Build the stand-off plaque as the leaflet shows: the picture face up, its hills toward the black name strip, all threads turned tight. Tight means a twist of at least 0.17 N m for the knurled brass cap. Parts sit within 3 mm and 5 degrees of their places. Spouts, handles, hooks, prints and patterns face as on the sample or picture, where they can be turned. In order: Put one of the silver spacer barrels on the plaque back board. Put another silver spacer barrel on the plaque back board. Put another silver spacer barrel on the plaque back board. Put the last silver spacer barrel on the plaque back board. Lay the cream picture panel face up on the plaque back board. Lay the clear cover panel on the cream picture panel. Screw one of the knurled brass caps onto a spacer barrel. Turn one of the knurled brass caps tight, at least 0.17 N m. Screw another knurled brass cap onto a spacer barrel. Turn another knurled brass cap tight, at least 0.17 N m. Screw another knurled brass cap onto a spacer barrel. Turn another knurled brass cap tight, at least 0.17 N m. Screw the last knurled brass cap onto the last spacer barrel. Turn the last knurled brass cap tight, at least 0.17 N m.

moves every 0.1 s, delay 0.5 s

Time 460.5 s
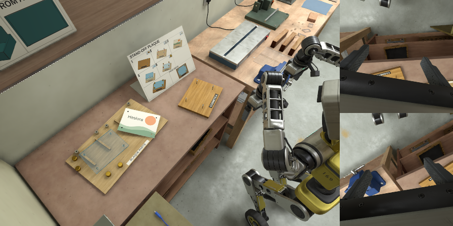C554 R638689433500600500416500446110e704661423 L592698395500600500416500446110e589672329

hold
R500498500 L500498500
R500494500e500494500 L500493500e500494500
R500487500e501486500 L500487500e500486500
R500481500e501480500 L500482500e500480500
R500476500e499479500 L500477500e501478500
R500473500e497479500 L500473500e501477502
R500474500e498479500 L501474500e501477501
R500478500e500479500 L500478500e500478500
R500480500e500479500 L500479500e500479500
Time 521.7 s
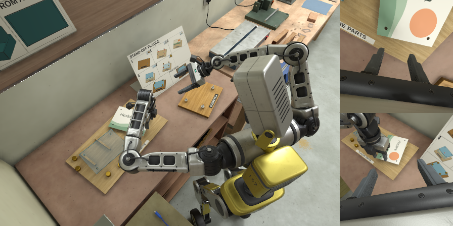C554 R504688430418557494485488598085e616633421 L469735405500600500528500596050e460696335

R489512507483519512500
R490512506485518511500
R491511505487515510500
R495506503493509506500
R498502502498503502500
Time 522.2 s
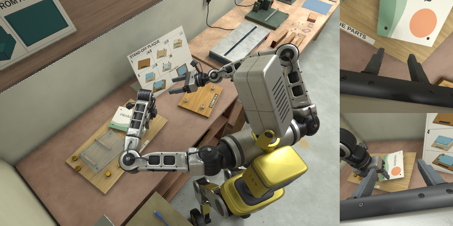C554 R498693432409540509517516597085e612641427 L469735405500600500528500596050e460696335

hold
R500500500500500500500
L499500499
R500500499 B500500510
L500500500 B500500528
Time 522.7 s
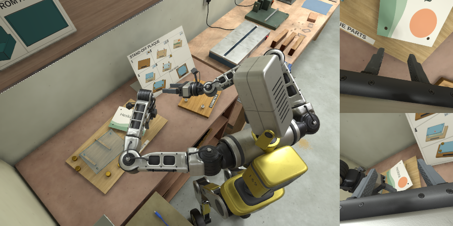C554 R492700435408527529539548579085e606653433 L469735405500600500528500596050e460696335

R499500499 L500500499 B500500546
R498500499 B500500557
R499500499 L499500499 B500500558
B500500551
B500500536
B500500517
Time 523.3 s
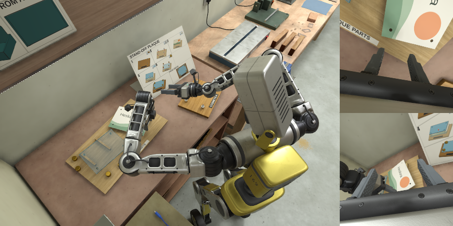C554 R489700432407527526536548580085e603653434 L467735401500600500525500597050e460696330

R501500502 L501500501
L501500502
hold
hold
hold
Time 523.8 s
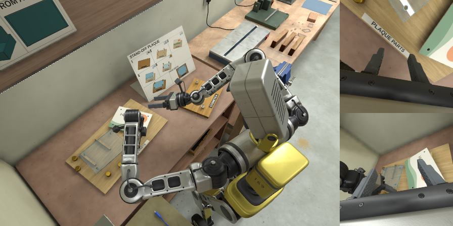C554 R474700412404527509521548585085e585653434 L459735377500600500507500600050e465696306

hold
R499508500492504502500
R498516500483507505500
R498521500478509506500
R498521501477510506500
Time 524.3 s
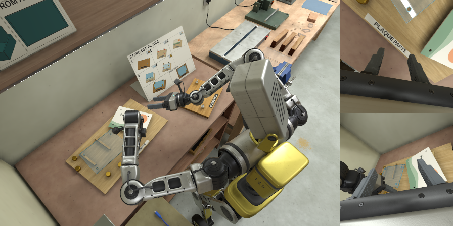C554 R474700411404527508520548586085e585653434 L458735376500600500506500600050e465696306

R498522500476510506500
R497523500476511507500
R497523500476511507500
R498523500476510507500
R498523500476510507500e497539498
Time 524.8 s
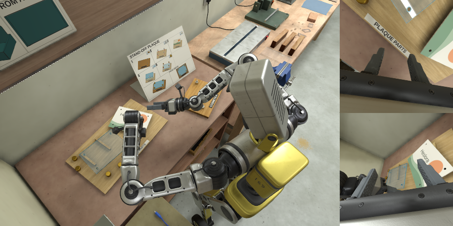C554 R473707411403523512525568569085e583664439 L458735376500600500506500600050e465696306

R498522500477510506500e495535494
R498520499479509505500e496532493
R499518500482508505500e499529494
R499510500489505503500
R500504500
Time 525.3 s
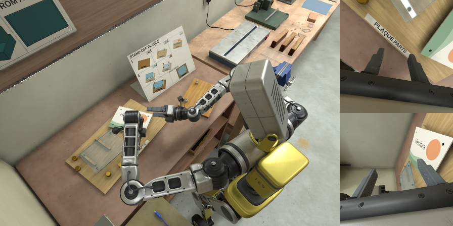C554 R472717411404519520525592531085e580687442 L458735376500600500506500600050e465696306

hold
hold
R496511501
R492523503501499501500
R491529503
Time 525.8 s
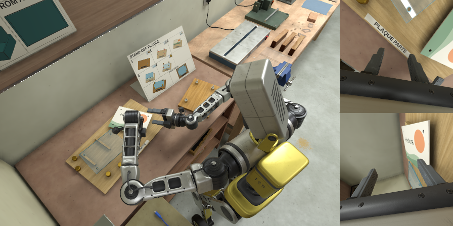C554 R471727411406519528518598494085e579703439 L458735376500600500506500600050e465696306

R491525503
R489515503
R487506504
R486501504
R486500504
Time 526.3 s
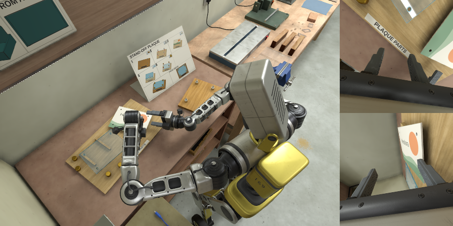C554 R469734412406518527518598495085e578706438 L458735376500600500506500600050e465696306

hold
R498500501500500500460
R500500500500500500460
R500499500500501499460
R500498500500500499460
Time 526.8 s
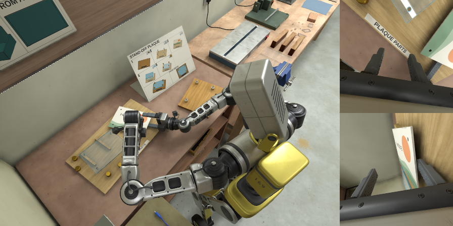C554 R462739414406518527517598495085e575711433 L458735376500600500506500600050e465696306

R501498500500500500460
R501499500500500500460
R500500499500500500476
R500500500
Re498496500
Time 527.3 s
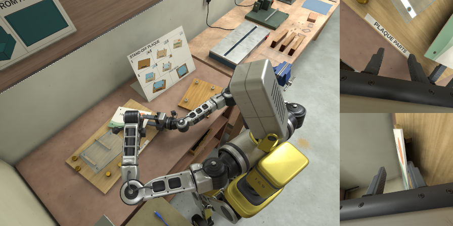C554 R461739414406519528518598495045e574711432 L458735376500600500506500600050e465696306

hold
hold
hold
hold
R500498500
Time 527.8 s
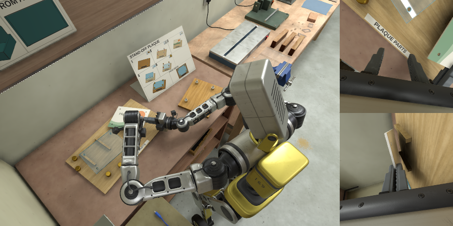C554 R461739414406520527519598495003e574710432 L458735376500600500506500600050e465696306

hold
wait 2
R509486499501500503500 L505498500507503498490
R518474499502499506500 L510497501515505496479
R524472502501493506500 L512495500519506494500
R528478505500487505500 L513495501521507493497
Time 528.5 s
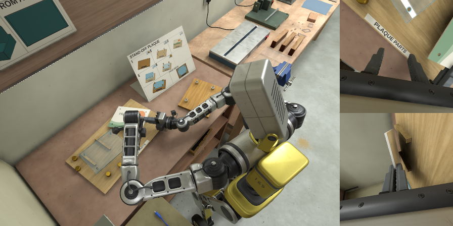C554 R461739414406520527519598495003e574709432 L458735376500600500506500600050e465696306

R531485511500484504500 L515494501522508493500
R532490512500482504500 L517493500522507493500
R533492513499481504500 L517492499522507493500
R534493513499481504500 L516492499522507492500
R534493513499482503500 L516491500523506492500
